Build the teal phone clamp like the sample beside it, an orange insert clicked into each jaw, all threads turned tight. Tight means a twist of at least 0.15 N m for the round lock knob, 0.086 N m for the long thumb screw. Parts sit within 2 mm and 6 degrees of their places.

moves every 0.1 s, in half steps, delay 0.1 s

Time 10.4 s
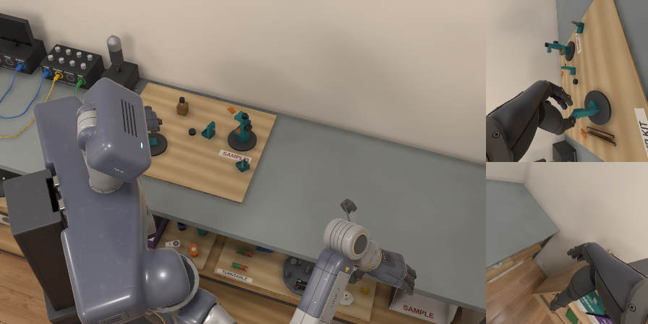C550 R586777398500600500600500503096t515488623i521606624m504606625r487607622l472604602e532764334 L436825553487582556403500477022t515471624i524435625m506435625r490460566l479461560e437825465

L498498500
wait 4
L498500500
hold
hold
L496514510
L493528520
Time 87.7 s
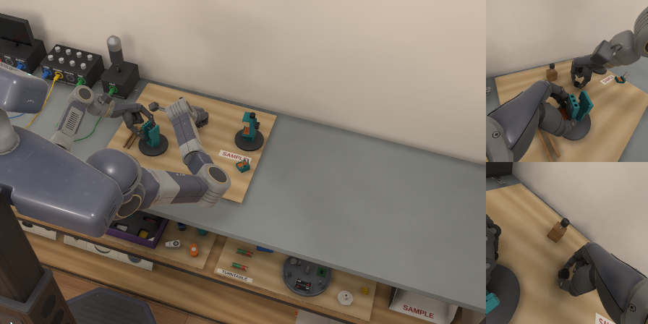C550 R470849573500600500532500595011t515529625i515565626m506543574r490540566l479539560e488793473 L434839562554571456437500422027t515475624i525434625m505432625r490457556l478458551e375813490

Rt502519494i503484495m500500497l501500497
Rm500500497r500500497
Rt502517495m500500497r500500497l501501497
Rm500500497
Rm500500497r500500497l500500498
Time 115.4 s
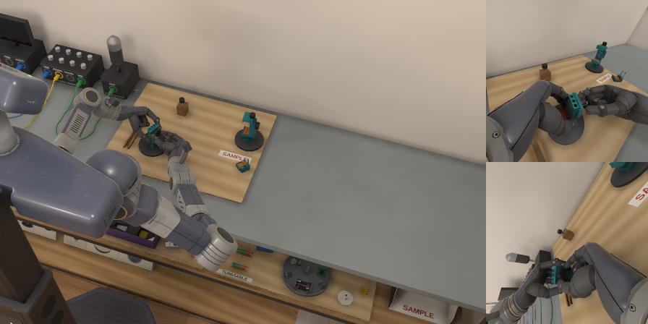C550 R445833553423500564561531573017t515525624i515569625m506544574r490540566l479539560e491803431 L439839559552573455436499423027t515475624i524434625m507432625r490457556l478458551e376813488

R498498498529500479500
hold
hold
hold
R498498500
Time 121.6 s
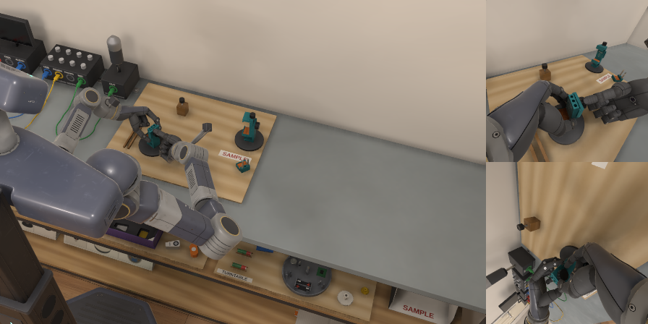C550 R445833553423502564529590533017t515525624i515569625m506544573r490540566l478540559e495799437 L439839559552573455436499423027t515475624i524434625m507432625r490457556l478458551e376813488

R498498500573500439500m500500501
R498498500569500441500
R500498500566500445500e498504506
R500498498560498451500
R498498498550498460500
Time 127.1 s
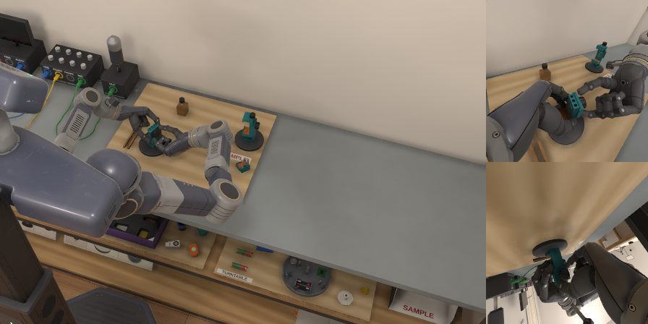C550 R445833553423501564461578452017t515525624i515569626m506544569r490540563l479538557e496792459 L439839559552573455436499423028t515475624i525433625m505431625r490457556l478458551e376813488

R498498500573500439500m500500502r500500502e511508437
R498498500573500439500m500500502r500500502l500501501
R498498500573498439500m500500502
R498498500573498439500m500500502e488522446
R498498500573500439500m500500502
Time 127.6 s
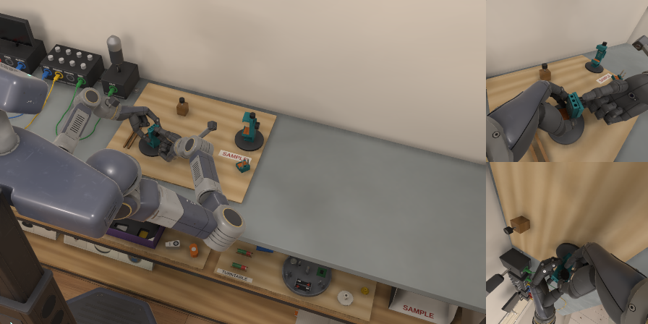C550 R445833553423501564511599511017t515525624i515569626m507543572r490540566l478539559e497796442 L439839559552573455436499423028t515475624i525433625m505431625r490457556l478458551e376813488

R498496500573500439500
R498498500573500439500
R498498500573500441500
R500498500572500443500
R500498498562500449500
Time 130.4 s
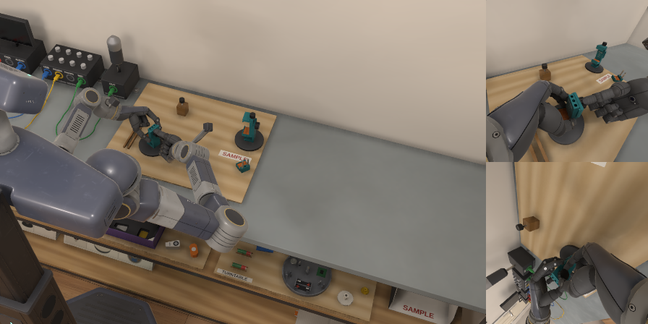C550 R445833553423501564518596520010t514529624i515562625m507544565r491541557l479540552e499793441 L439839559552573455436499423028t515475624i524433625m505431625r490457556l478458551e376813488

R500498500444502547500e502486548
R500498500442502549500
R500498500442500549500m500501499r500502499l500501499
R500500500440500549500
R500500500440500549500e483496563
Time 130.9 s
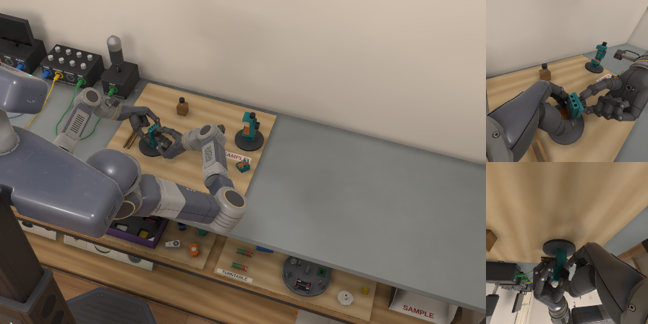C550 R445832553423501564474590466010t515529624i515563625m507545563r490542556l478542551e499790453 L439839559552573455436499423028t515475624i524434625m505431625r490457556l478458551e376813488

R500498500442502549500
R500498500450502542500
R500500500461500534500
R500500500479500519500t504515496
hold
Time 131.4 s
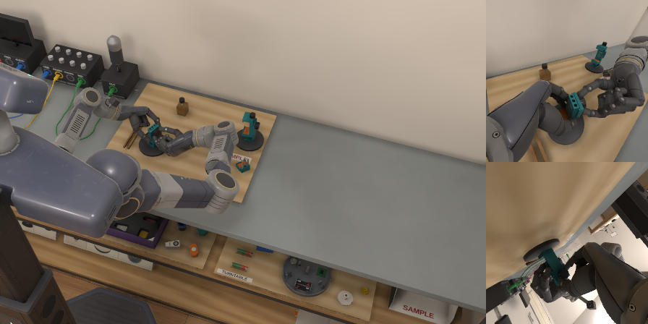C550 R445832553423501563444545431010t515530624i515563625m507545562r490543556l478542551e493791467 L439839559552573455436499423028t515475624i524433625m505431625r490457556l478458551e376813488

hold
Rt502511497i502488496
Rt500504499i501496499 Lt501480495i498511497m500510497
Rt499499500i500501500
Rt500498500i500501500
Rt500497500i500502500
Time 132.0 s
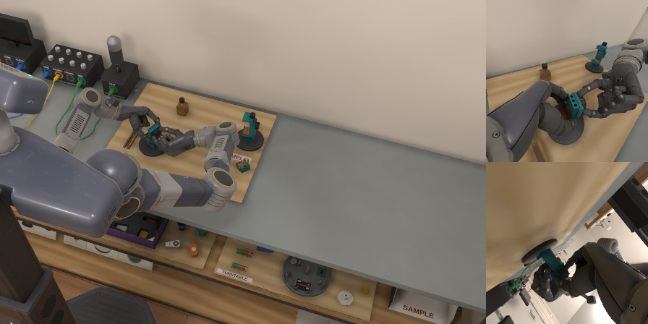C550 R445832553423500563443542430011t516529624i515565625m507545562r490543556l478542551e492791468 L439839559552573455436499423028t515475624i524433625m506431625r490457556l478458551e376813488

Rt500497500
Rt500498500i500501500
R496498498498500500500
R496498498502500498500
R498500498521500483500i500501500m500499505r500499502l500499501e513492485
R498500498541500466500t499499500m500499506r500498506l501498505
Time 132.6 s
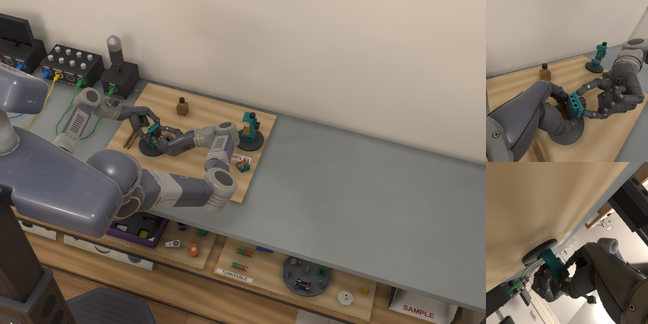C550 R445832553423501564443543430016t516526624i515568626m507545562r490543556l478542551e493791468 L439839559552573455436499423028t515475624i523434625m506431625r490457556l478458551e376813488

R498498498558500451500m499500506r500499504l500498504
R498500498570500443500m499501504r500499503l501498506e527496439
R498498498573498439500m500500502r500498504
R498498500573498437500m500500502l501500504
R498498500573500439500m500500502r500499503l500500502e505510442
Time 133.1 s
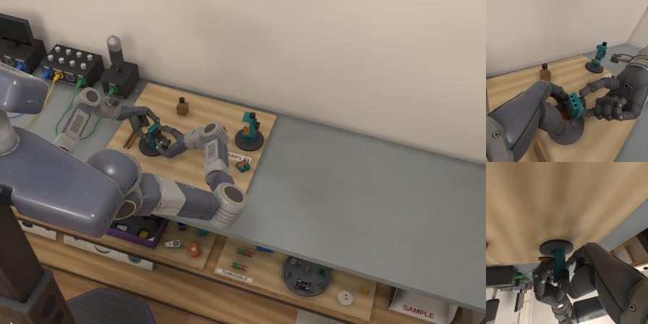C550 R445833553423501563476592469017t515525624i515569626m506545570r490540562l479539557e499790453 L439839559552573455436499423028t515475624i523434625m506432625r490457556l478458551e376813488

R498498500573500441500m500500502r500500502
R500498500573500441500m500500502e494518448
R500498500573500439500r500501501
R498498500573500439500m500500501
R496498500573500441500m500499501 Lt500479494m500510497
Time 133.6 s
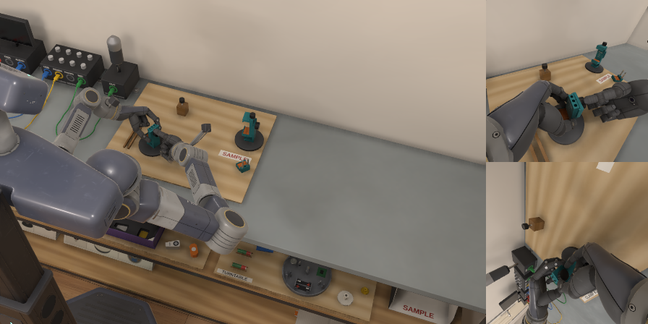C550 R446833553423501564533586538017t515525624i515569626m506544573r490540566l478539559e498795437 L439839559552573455436499423028t515475624i523434625m506432625r490457556l478458551e376813488

R498498500573500441500
R500498500573500441500m500499501
R498498498564500447500m500500501
R496498498550500460500
R498498500529500479500
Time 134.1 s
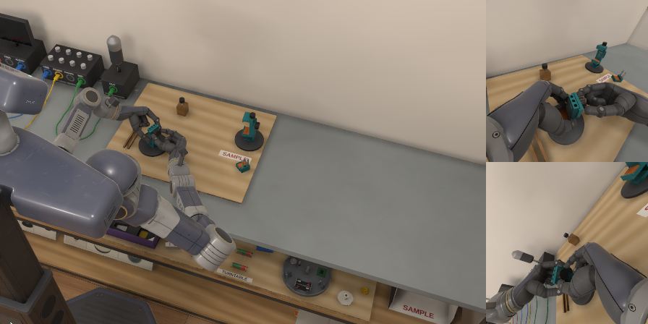C550 R446832553423501564562523575016t515525624i515569626m506543574r490540566l479539559e490804432 L439839559552573455436499423028t515475624i523434625m506432625r490457556l478458551e376813488

hold
hold
hold
R498498498500500500500t500504501i500494500
R498498500
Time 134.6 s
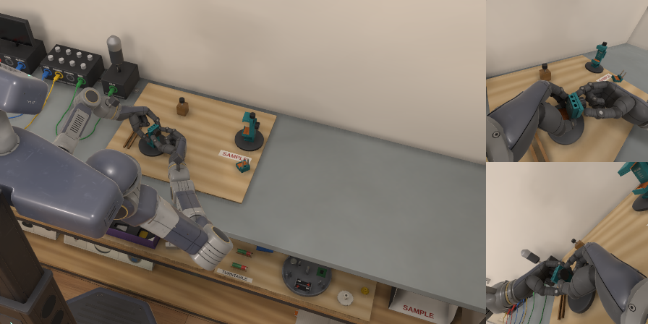C550 R445832553423501564564500577016t515525624i515569626m506543574r490540566l479539559e489805433 L439839559552573455436499423028t515475624i523434625m506431625r490457556l478458551e376813488

Rt500504500i500494500
R498500500498500502500t500502499i500497499
R498500500481500515500t500508498i501492498m500500499r500500499
R498500500461500532500t501515496i502487496m500500497r500500497l501500498
R500498498448502542500t502520494i503483494
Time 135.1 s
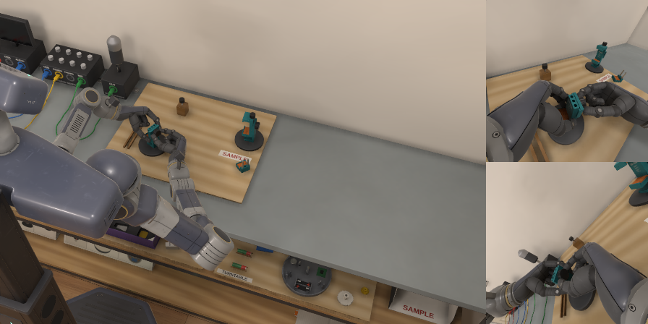C550 R445832554423501563563514576011t515527624i515563625m506544574r490540565l479539559e490804433 L439839559552573455436499423028t515475624i523434625m506432625r490457556l478458551e376813488

R500498498442502547500m500500497r500500497l501501497
R498498498442500547500m500500497r500500497
R498498498446500544500m500500497r500500497l501500498e533462527
R500500500448500540500m500500497r500500497l500500498
R500500500450500540500
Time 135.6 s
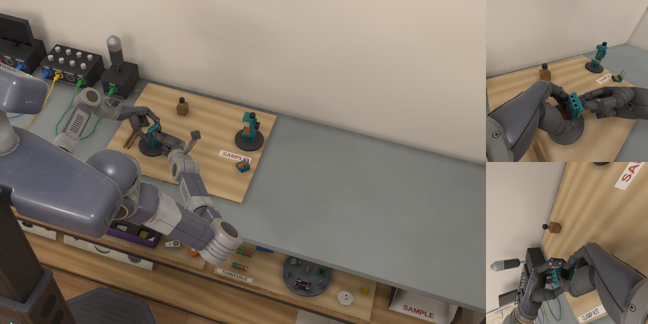C550 R445832553423501564544574552009t513529624i516562625m507544569r490540561l479539555e495799433 L439839559552573455436499423028t515475624i523434625m506432625r490457556l478458551e376813488

R500500498450500540500t505518495m500500497r500501497l500500498
R500498500450500540500
R500498500448500542500m500500497l500501498
R500500500446500544500m500500497r499501498e506484542
R500498500444500547500
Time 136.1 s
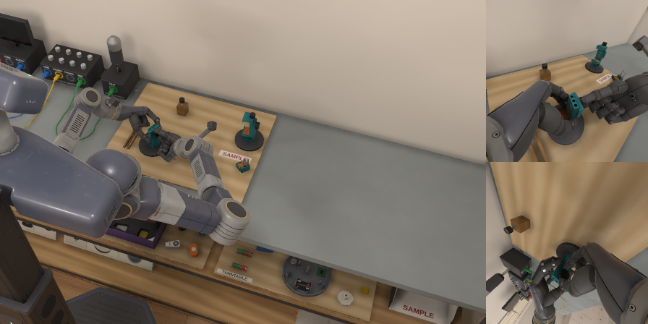C550 R445832553423501564511599512009t514529624i516563625m507544565r491541558l479540553e501790443 L439839559552573455436499423028t515475624i523434625m506432625r490457556l478458551e376813488

R500498500442500549500t505518495m500501499r499501499l500501499
R500500500440502549500
R500500500438502549500
R500500500438500551500e481496563
R500500500440500551500
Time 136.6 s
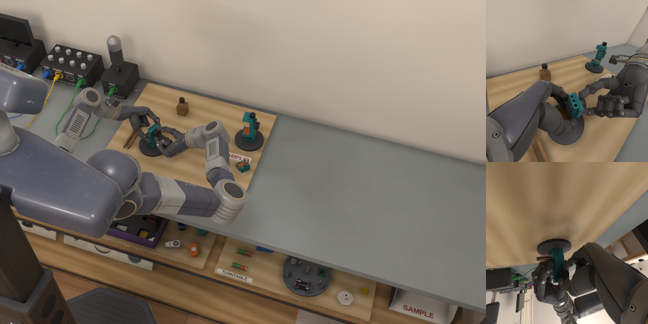C550 R445832553423501564462579452009t515530624i516563625m507545563r490542556l478541551e499789457 L439839559552573455436499423028t515475624i523434625m506432625r490457556l478458551e376813488

R500500500450500542500
R500500500459502534500
R498500500477502519500
hold
R500500498500500500500
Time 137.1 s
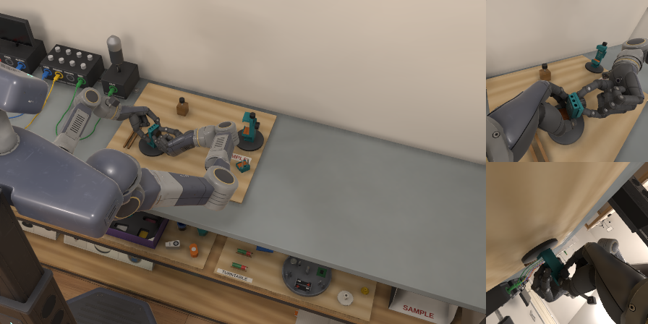C550 R445832553423501563443542430009t516530624i516564625m507545563r490542556l478541551e493790469 L439839559552573455436499423028t515475624i523434625m506432625r490457556l478458551e376813488

Rt503513496i502485495r500501499
Rt502512497i501486496
Rt502510497i501489497r500501500
Rt501503499i501496499r500500501
Rt500499500i501500500r500499500
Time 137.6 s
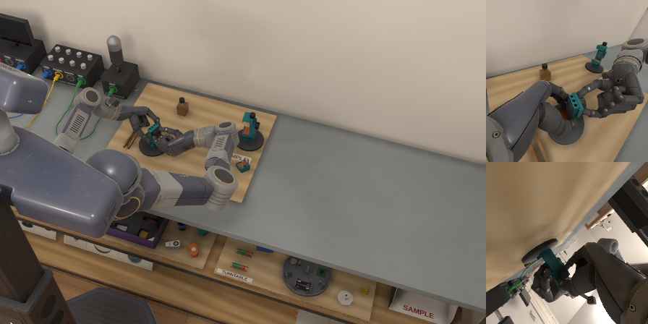C550 R445832553423501563443542430010t516530624i515564626m507545563r490543556l478541551e493790469 L439839559552573455436499423028t515475624i523434625m506432625r490457556l478458551e376813488

Rt500498500i501502500
Rt500497500i500503500
Rt500497500
Ri500502500
Rm500499504r500498502l500500502
R496498498504500498500m500498507r500499506l500499503
R496500500521500483500i499500500m500498507r500499505l501498506
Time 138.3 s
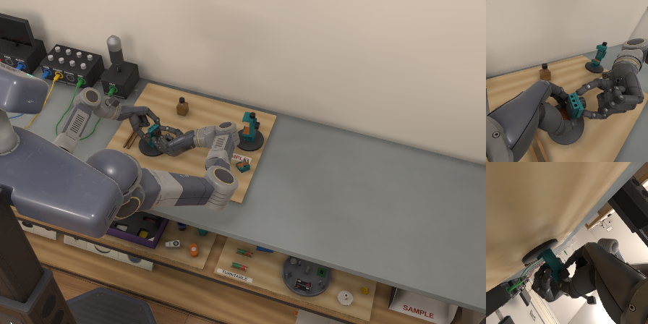C550 R445832553423501563443542430016t516526624i516569626m507544564r490541556l478541552e493790469 L439839559552573455436499423028t515475624i523434625m506432625r490457556l478458551e376813488

R498500500541500466500t499499500m499500506
R498498498558500451500r500501504l500500503
R498498498568500443500m500500502l500500502
R498498498571498439500m500501502e521500437
R498498498573498439500r500500502
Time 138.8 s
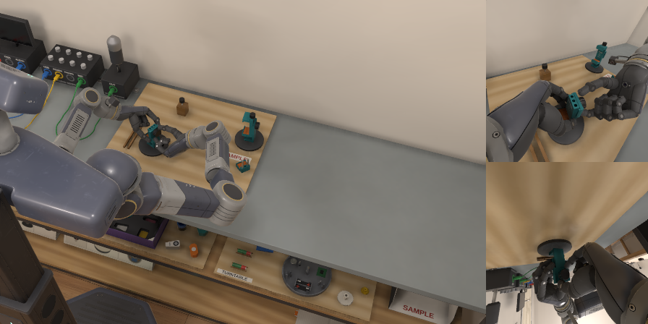C550 R445833553423501564465583457016t515525624i515569626m506543573r490541564l478540558e498790457 L439839559552573455436499423028t515475624i523434625m506431625r490457556l478458551e376813488

R498500500573500441500l501500501e505508440
R498500500573500441500r500499501
R498498500573500439500
R500498500573500439500e486526455
R498496500575500439500
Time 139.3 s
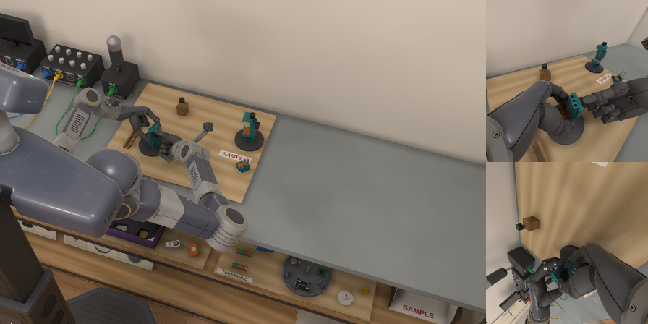C550 R445833553423501563522594525017t515525624i515569626m506544574r490540566l479539559e499793440 L439839559552573455436499423028t515475624i523434625m506431625r490457556l478458551e376813488

R498496500575500441500
R498498500573500441500
R498500500571500441500
R498498498564500449500
R498498498550500460500
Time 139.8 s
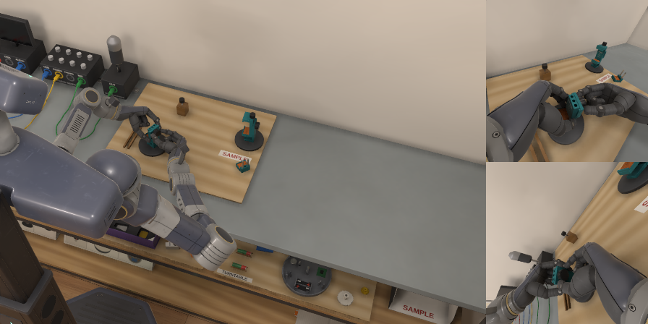C550 R445832553423501563562523575017t515525624i515569626m506544574r490540566l479539559e491803432 L439839559552573455436499423028t515475624i523434625m506431625r490457556l478458551e376813488

R498498500529500479500
R498498500510500494500
hold
hold
R498498498
hold
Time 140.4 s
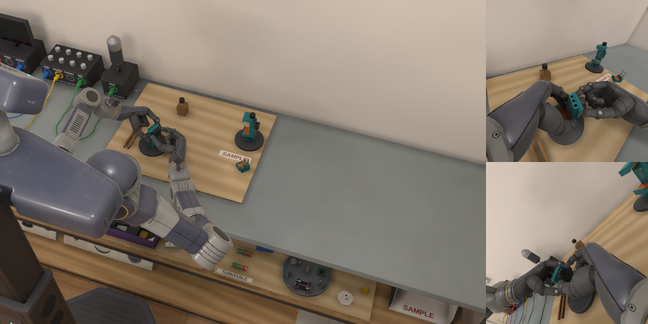C550 R445832553423501564564500577017t515525624i515569626m506544574r490540566l479539559e489805434 L439839559552573455436499423028t515475624i523434625m506431625r490457556l478458551e376813488

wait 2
R498500498500502500500t500505500i500493500
hold
R498498498t500505500i500493499
R498498498496500504500t501502500i501495499
R498498500481500517500t501509498i502489497m500500498r500500498l500500499
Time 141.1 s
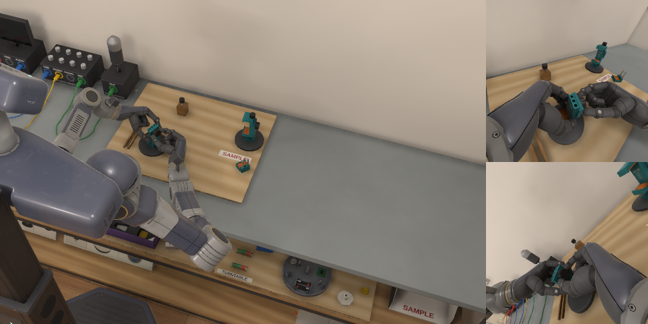C550 R445832553423501564564500577012t515527625i515564626m506544574r490540566l479539559e489805433 L439839559552573455436499423028t515475624i523434625m506431625r490457556l478458551e376813488

R498498500463500530500t502515495i503484494m500500497r500500497l500500497
R498498498450500540500t502518494i502483494m500500497r500500497
R498498498442502549500t503518494i502483494m500500497r500500497l501500497
R498498498440502549500t503518495m500500497r500500497
R498500498444500547500m500500497r500500497l500500498e521480519
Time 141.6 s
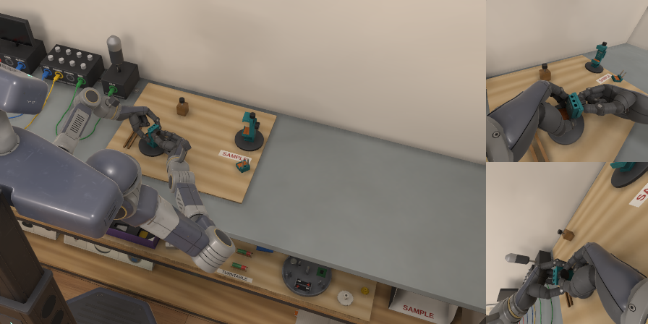C550 R445832553424500565557547567010t514529624i515562625m506544571r490540562l479540556e490804430 L439839559552573455436499423028t515475624i523434625m506432625r490457556l478458551e376813488

R498500498446498544500m500500497r500500497l500500498
R498500500446500542500
R498500500448500542500t504518495m500500497r500501498l500501498
R498498498448500544500
R498498498446500544500m500500497r500501498l500501498e514478543
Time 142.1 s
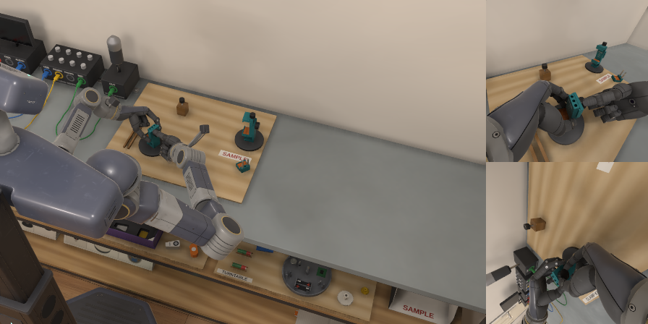C550 R445833553424501565525592529010t514529624i515562625m506544566r490540559l479540553e497797437 L439839559552573455436499423028t515475624i523434625m506432625r490457556l478458551e376813488

R498498500446500544500
R498498500446500546500
R498498498444500549500m500501499r499501499l500501499e498488552
R498498500442500549500
R498498500442500549500
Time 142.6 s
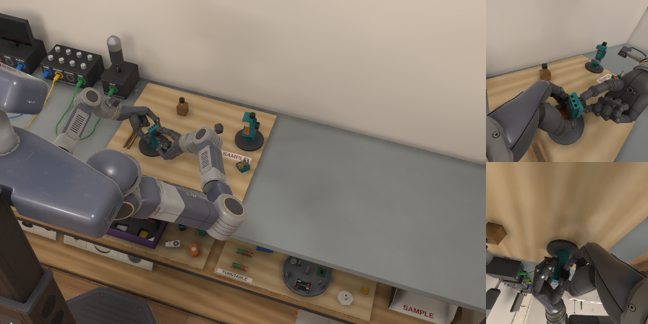C550 R445832553424501565481595477010t515529624i515563625m506545563r490541556l478541551e499792450 L439839559552573455436499423028t515475624i523434625m506432625r490457556l478458551e376813488

R498498500442500549500i503482494r500502500
R498498500442500549500e479498559
R498498500450500542500
R498498500461500534500
R498500498479502519500
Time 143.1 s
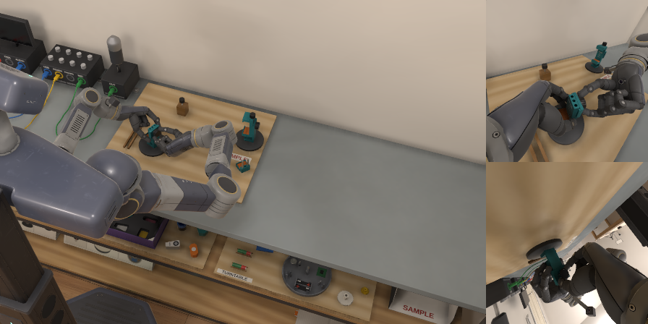C550 R445832553423501564446553434010t515530624i515563626m506545563r490543556l478542551e494792465 L439839559552573455436499423028t515475624i523434625m506432625r490457556l478458551e376813488

hold
hold
R498500500500500500500
hold
Rt501508498i502491498
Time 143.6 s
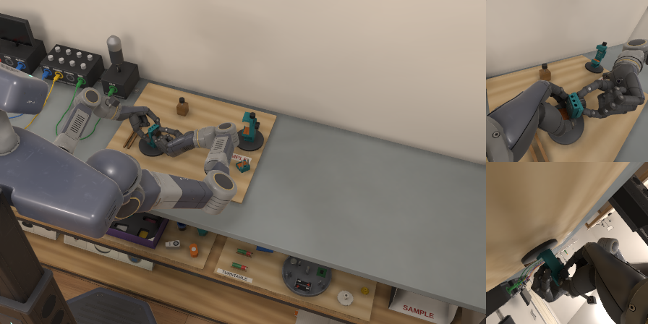C550 R445832553423500564442542430010t516530624i515563626m506545563r490543556l478542551e492793467 L439839559552573455436499423028t515475624i523434625m506431625r490457556l478458551e376813488

Rt501500500i500499500 L496504498
R498500500512500489500t500498500i500501500
R498500500531500475500t500497500i499502500e519490473 L498504498
R498500498550500458500t500497500i500503500 L498506498
R498500498564500445500t500497500
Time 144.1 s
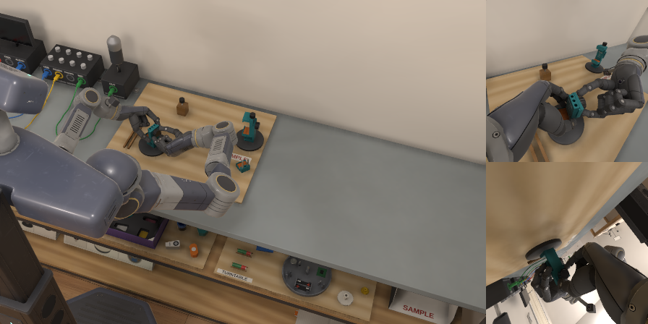C550 R445832553423500564449560438014t516527624i515566626m506545563r490543556l478542551e494792465 L439839559552573455436499423028t515475624i523434625m506432625r490457556l478458551e376813488

R498500498571500441500i500503499m500500502r500499502l500499501
R498498498573500439500t500499500i500501499m500499506r500498505l501498505e515504435
R498498500571500439500r500499504l500499504
R498500500571500439500m500499504r500497504l501498504
R498500500573500439500m500500502r500498504l501499504e494518444
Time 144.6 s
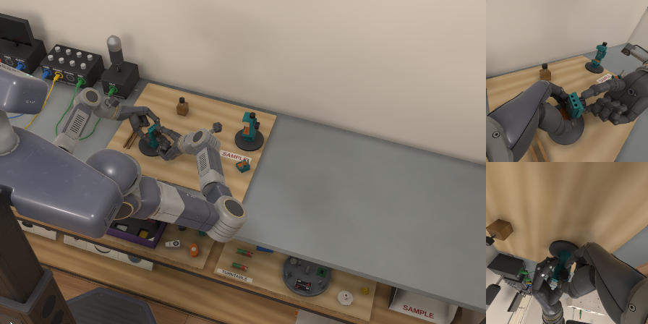C550 R445833553423501564499600497017t516525624i515569625m507544568r490542561l478540555e499793447 L439839559552573455436499423028t515475624i524434625m506432625r490457556l478458551e376813488

R500498500573500439500m500500502l501499504
R498496500573500439500m500500502r500500502
R498496500573500439500m500500502r500500502
R498498500573500439500m500500502
R498500502573500439500m500500502r500501501
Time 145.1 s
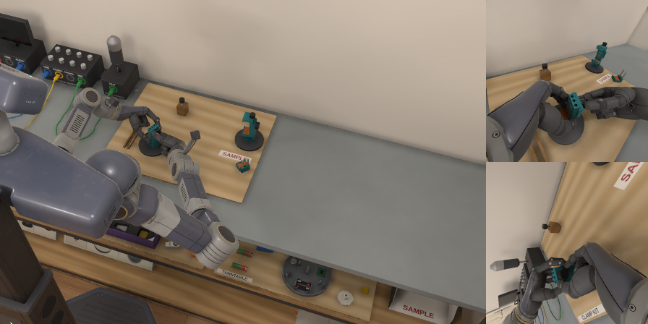C550 R445832553423501564547569555017t516525624i515569625m507544571r490540565l479539559e493801432 L439839559552573455436499423028t515475624i524434625m506431625r490457556l478458551e376813488

R500500500568500445500m500500502
R500498498558500453500m500500502
R498496498541500468500
hold
R498498500504502498500
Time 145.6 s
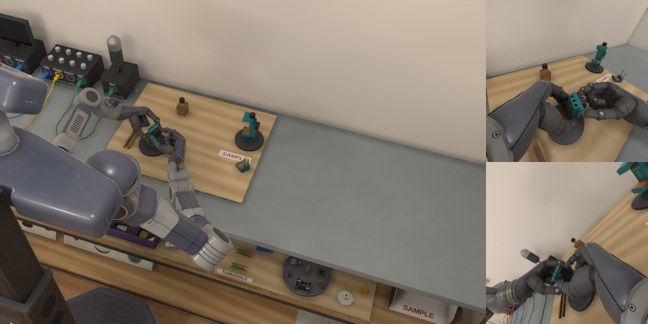C550 R445832553423501564564501577017t516525624i515569625m507544574r490540566l479539559e489805433 L439839559552573455436499423028t515475624i524434625m506432625r490457556l478458551e376813488

hold
hold
Rt500504500i500497500
R500500502t500505500i500496500
Rt499505500i500496500
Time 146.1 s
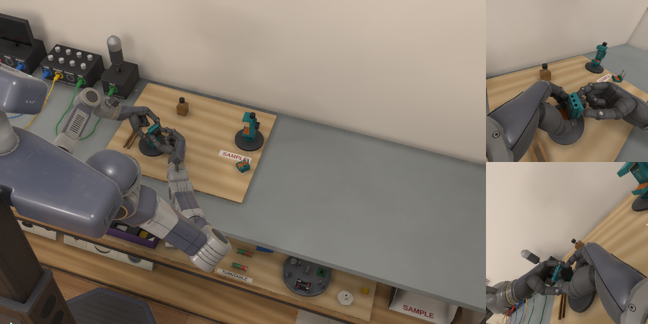C550 R445832553424501565565500576014t516526624i515568625m507544574r490540566l479539559e488806433 L439839559552573455436499423028t515475624i524434625m506432625r490457556l478458551e376813488

R498498500498500504500t499502500i500496500
R498498498481500517500t499499500i500496500
R498500500459500534500t500504499i500497499
R500498500444500547500t501512497i501491497m500500498r500500498l500501498
R498498498434500553500t502518495i502486495m500500497r500500497
